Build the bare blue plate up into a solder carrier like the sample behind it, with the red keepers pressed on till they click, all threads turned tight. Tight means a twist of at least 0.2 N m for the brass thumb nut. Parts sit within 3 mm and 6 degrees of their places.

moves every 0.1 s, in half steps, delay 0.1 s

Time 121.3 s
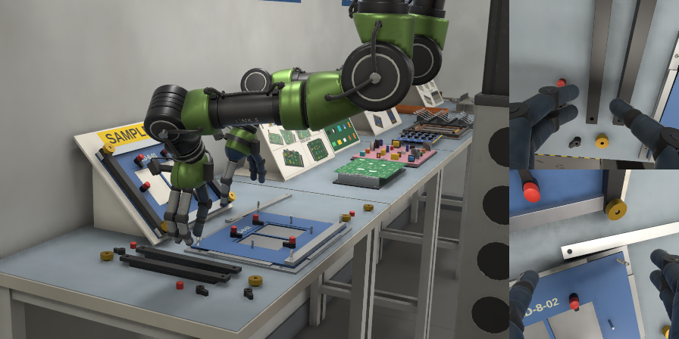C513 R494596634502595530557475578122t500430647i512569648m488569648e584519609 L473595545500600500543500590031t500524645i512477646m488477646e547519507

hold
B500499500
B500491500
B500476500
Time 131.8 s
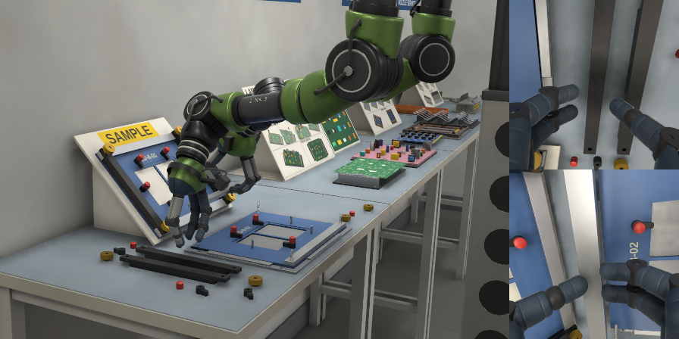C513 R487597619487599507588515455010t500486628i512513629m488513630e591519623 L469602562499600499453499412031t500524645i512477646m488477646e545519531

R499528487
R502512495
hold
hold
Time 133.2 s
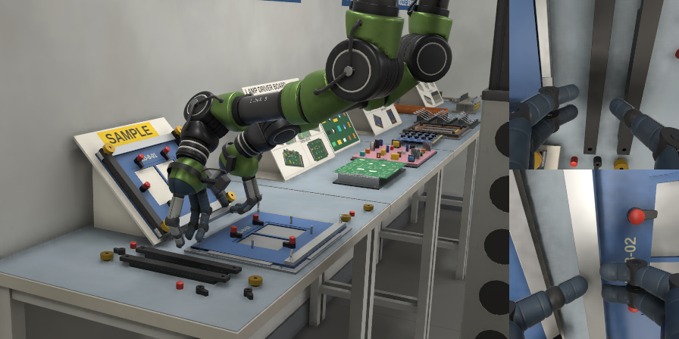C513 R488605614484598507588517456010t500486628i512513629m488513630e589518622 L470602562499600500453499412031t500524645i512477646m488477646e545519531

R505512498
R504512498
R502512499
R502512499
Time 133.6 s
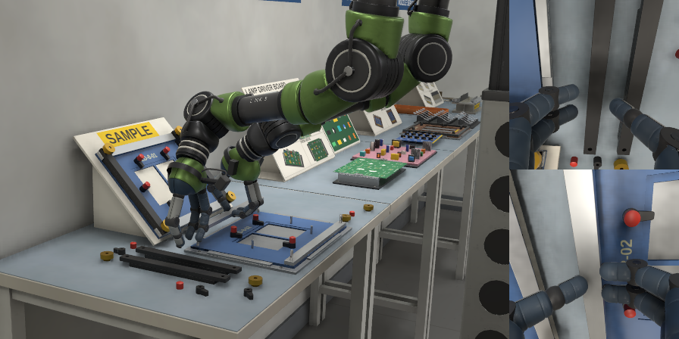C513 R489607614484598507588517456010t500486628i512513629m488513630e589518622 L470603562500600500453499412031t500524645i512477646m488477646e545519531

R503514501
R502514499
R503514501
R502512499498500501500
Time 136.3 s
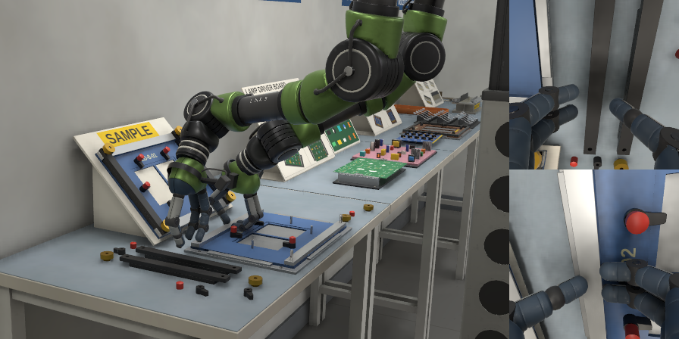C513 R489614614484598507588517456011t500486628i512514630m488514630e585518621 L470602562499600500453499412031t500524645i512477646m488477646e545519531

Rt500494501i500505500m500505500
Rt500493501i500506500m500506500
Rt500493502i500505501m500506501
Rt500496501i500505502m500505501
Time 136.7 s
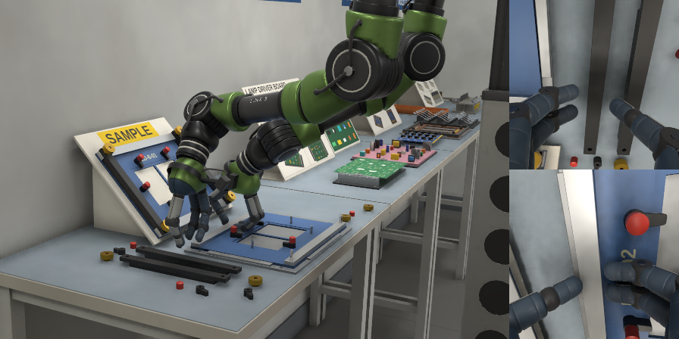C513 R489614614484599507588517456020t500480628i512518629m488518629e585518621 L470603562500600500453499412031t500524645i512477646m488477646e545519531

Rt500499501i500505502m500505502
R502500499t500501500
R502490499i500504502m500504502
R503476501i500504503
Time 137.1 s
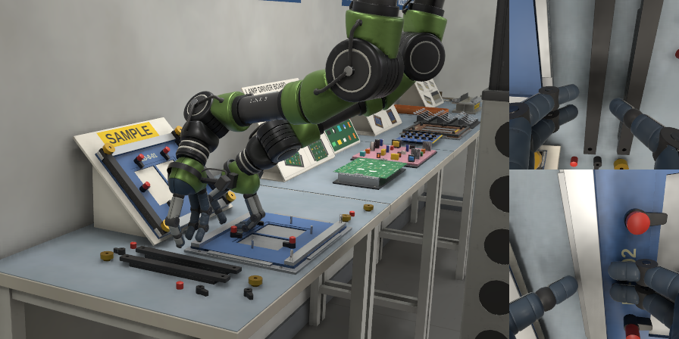C513 R489614614484599506588517456027t500477630i512521630m488521630e585518621 L470602562499600500453499412031t500524645i512477646m488477646e545519531

R503456501
R502440499i500499500m500499500
R502432499i500498499m500498499
R502432499
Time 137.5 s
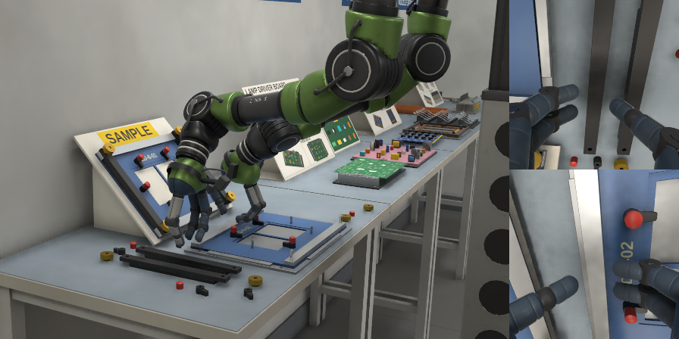C513 R489607614484598506588517456029t500477629i512524632m488524631e589518622 L469603562500600500453499412031t500524645i512477646m488477646e545519531

R502442499i500498499
R502454499m500499500
R502472499
hold
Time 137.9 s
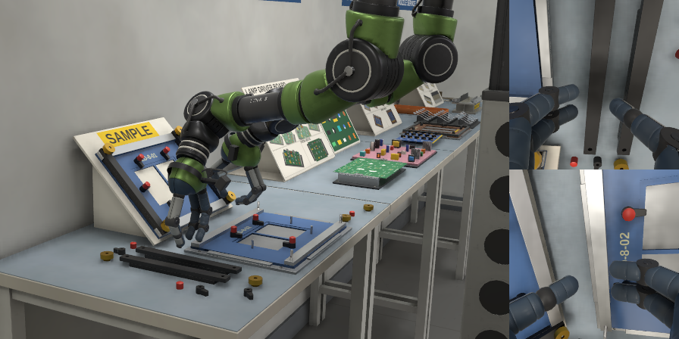C513 R489598614484599507588517456027t500477629i512522631m488522630e593519623 L470602562500600500453499412031t500524645i512477646m488477646e545519531

hold
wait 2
Rt500500501i500501501
Rt500492507i500507507m500507507
Rt500475516i500524516m500524516
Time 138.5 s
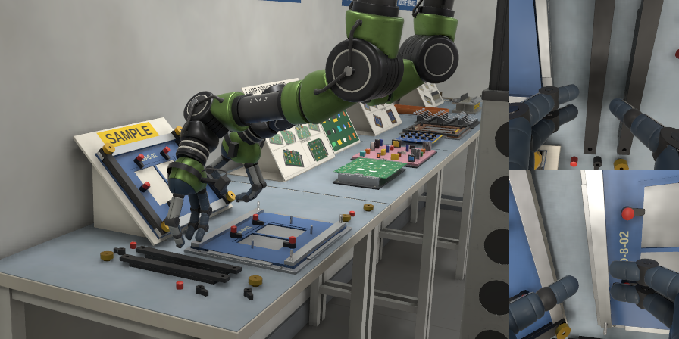C513 R489597614484599507588517456028t500477630i512522631m488522631e593519623 L469602562499600500453499412031t500524645i512477646m488477646e545519531

R503498501t500458516i500536516m500536516
Rt500458509i500540509m500539509
Rm500526502
Rt500487498i500517498m500517499
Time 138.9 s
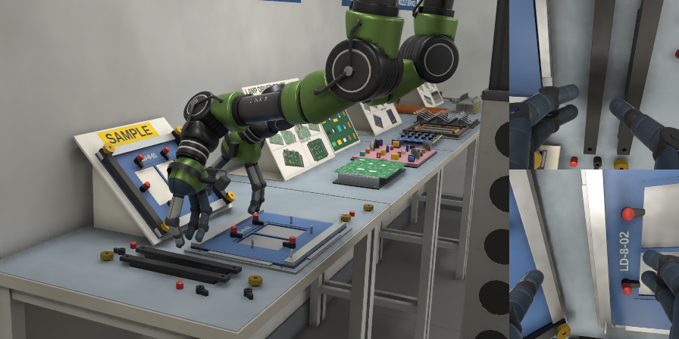C513 R489597614484599507588517456112t500433648i512563649m488562648e593519623 L470602562500600500453499412031t500524645i512477646m488477646e545519531

Rm500509498
hold
L502500499
L501508497
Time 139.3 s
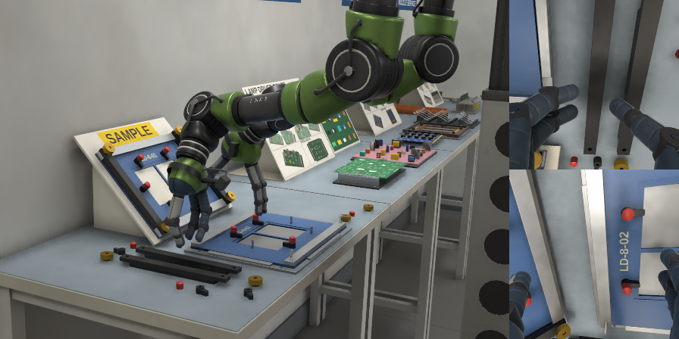C513 R489597614484599507588517456126t500425646i512574647m488574647e593519623 L470602562499600500453499412031t500524645i512477646m488477646e545519531

L501520497502500499500
L501532497
L501538497
L501536497500498500500
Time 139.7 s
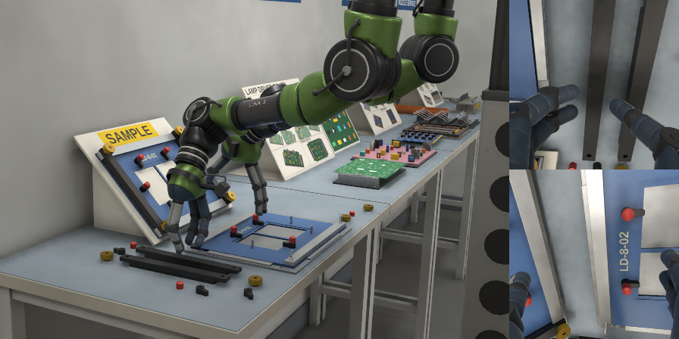C513 R489597614484599507588517456126t500425646i512574647m488574646e593519623 L469606562500600500453500412031t500524645i512477646m488477646e544519531

L501532497
L502526499
L502518499500500500500
L502510499
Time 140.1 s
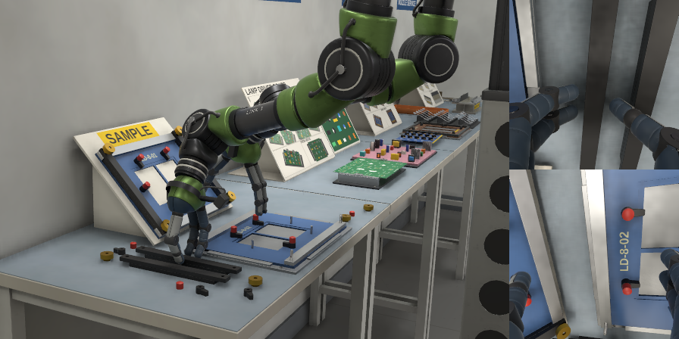C513 R489597614484599507588517456126t500425646i512574647m488574646e593519623 L469611562500600500454500411031t500524645i512477646m488477646e542518533

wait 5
L503498501
hold
hold
hold
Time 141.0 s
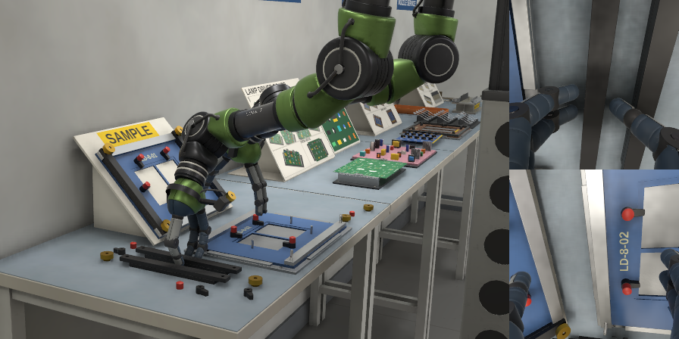C513 R489597614484599507588517456126t500425646i512574647m488574646e593519623 L469612562500600500454500411031t500524645i512477646m488477646e541518533

Rt500505500i500495500m500494501 Lt500496500i500505500m500505500
Rt500512500i500488500m500487501
Rm500488500 Lt500496500m500505500
Rt500510499i500490499m500490499 Lt500496500i500505500m500505500
Rt500510499i500490499m500490499 Lt500496500i500505500m500505500
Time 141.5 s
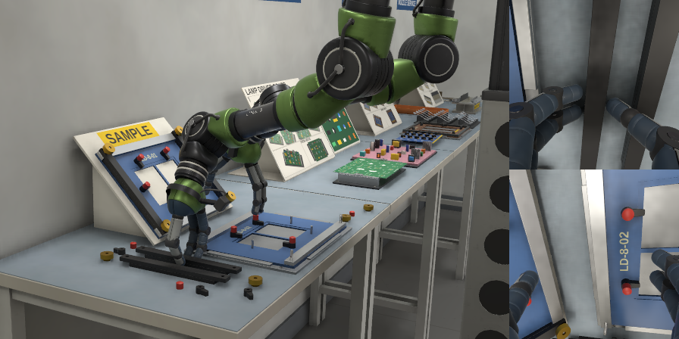C513 R489597614484599507588517456111t500435646i512563647m488563647e593519623 L469612562500600500454500411023t500521645i512481646m488481646e541518533

Rt500511500i500489500m500489500 Lt500496500i500505500m500505500
Rt500512500i500488500m500488500 Lt500501500i500505500m500502500
Rt500512500i500487500m500488500 Lt500493497i500506498m500506498
Rt500512500i500488500m500488500 Lt500480491i500515494m500515494
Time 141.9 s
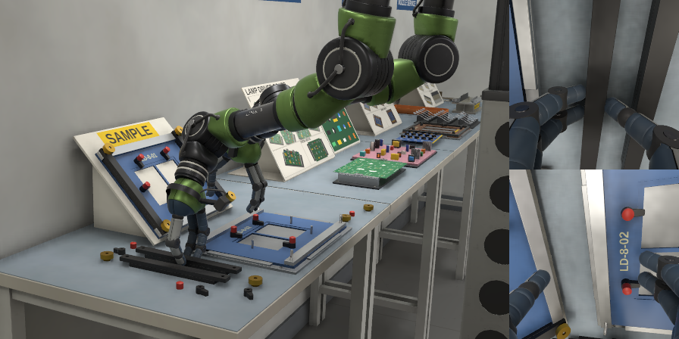C513 R489597614484599507588517456086t500448646i512551647m488551647e593519623 L469612562500600500454500411017t500519646i512484647m488484647e541518533

Rt500512500i500488500m500488500 Lt500470484i500522489m500523489
Rt500512500i500488500m500488500 Lt500470483i500524488m500524488
Rt500512500i500488500m500488500 L503498501i500525488m500525488
Rt500512500i500488500m500488500 Li500525487
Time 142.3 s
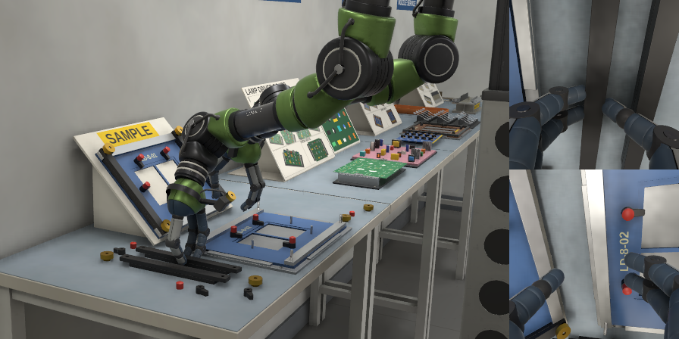C513 R489597614484599507588517456057t500462646i512536647m488536647e593519623 L469612562500600500454500411013t500516644i512485647m488485646e541518533

Rt500505499i500496499m500496499 Lt500472485m500526487
Rt500516495i500488497m500487497
Rt500504499i500497499m500497499
Rt500514496i500490498m500489498
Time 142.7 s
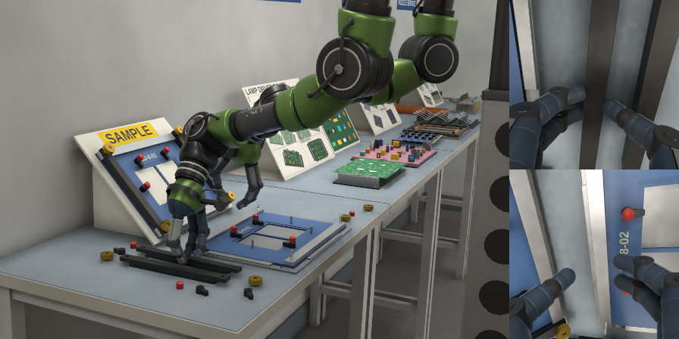C513 R489597614484599507588517456034t500474644i512526646m488526646e593519623 L469612562500600500454500411013t500515643i512485647m488485646e541518533

Rt500496502i500503501m500503501
R504498500t500505499i500495500m500495500 L502496499
R515498504499506498500t500492503i500504502m500505502 L502484499
R530498508497512499500m500503501 L507468501
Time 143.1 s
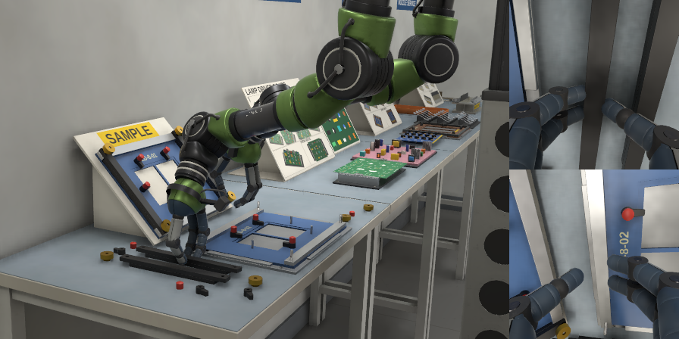C513 R489597614484599507588517456024t500480644i512521645m488521645e593519623 L469612562500600500454500411013t500515643i512485647m488485646e542518533

R550498515497520497500t500494502 L522442510
R568498520495528498500 L547424521502500499500
R584496526495534498500 L582424536505498498500
R594496530492538497500 L609440548507498497500
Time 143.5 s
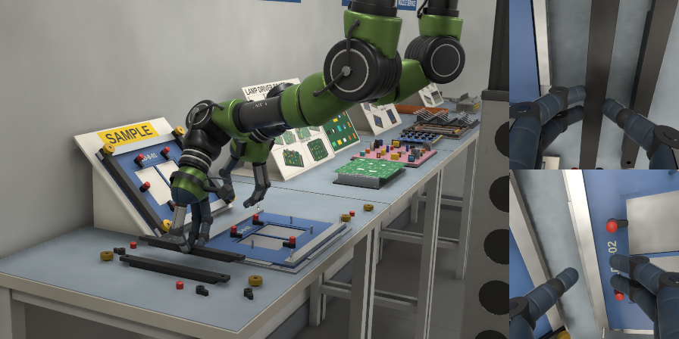C513 R495597616486599506584515448031t500475645i512524647m488523646e598519624 L472605563500600500454500411013t500515643i512485647m488485646e546519531

R600496532492538497500 L619466552506498495500
R602496531494540496500 L614488550506498495500
R602498531494540496500 L593506542506498495500
R601498529494540496500 L570516530
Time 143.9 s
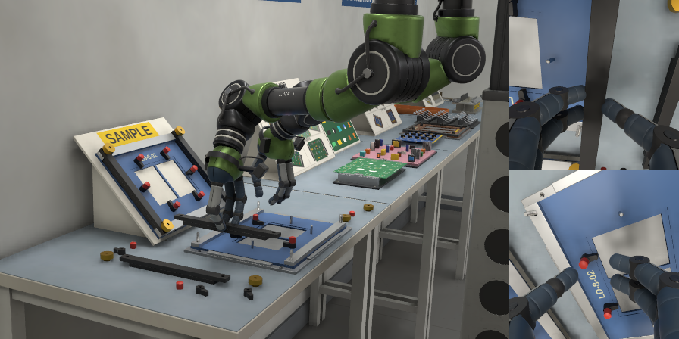C513 R511596621488599505571512431031t500475645i512524647m488524646e610519628 L489598571501600504455504411013t500515643i512485647m488485646e554519524

R602498531494540496500 L541514519
R602496531495540494500
R602496531495540494500
R602496531495540494500 Lt500473486i500526486
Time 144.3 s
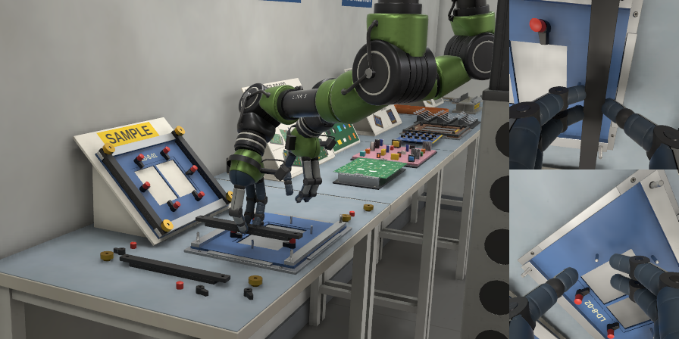C513 R527596626491600503554508416031t500475645i512524647m488524646e621517631 L498600575503600506456506411013t500515643i512485647m488485646e555519522

R602496531496542495500 L502500499502500499500
R601496529496542495500
R601496529497544493500
R599498530497544493500
